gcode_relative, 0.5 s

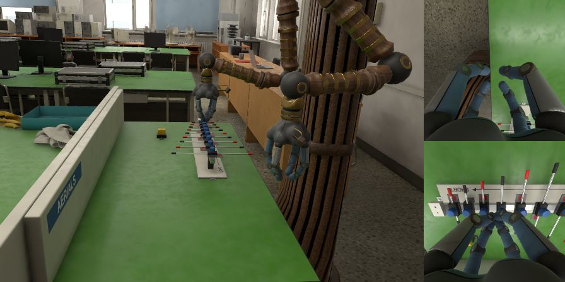R 405 -232 148, 0 0 -100, 61 79 0, 0, tips 0 -8 180, 11 0 180, 2 10 180, -9 2 180. L 119 474 164, 0 0 -100, 61 79 0, 36, tips 0 28 179, 28 0 179, 0 -28 179, -28 0 179. Base. Camera 339 1572 624, 1 -95 -31, -100 -3 4

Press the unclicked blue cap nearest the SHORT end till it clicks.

T1 G91 G1 X-2.6 Y19.0 Z-14.3
T1 M100 (thumb) 0.0 -16.1 10.1
T1 M100 (index) 23.5 0.1 16.7
T1 M100 (middle) 2.0 22.6 17.1
T1 M100 (ring) -22.7 2.1 17.8
T2 G91 G1 X0.0 Y0.3 Z-0.2 A0.0 B0.0 C0.0 S35.9
